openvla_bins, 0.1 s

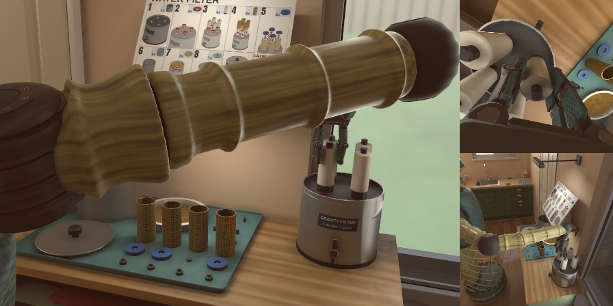R 248 4 1203, -4 96 29, -100 -3 -1, 41. Base. Camera 631, 3 -95 -30

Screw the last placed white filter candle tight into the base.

128 128 128 128 128 128 87 128 128 128
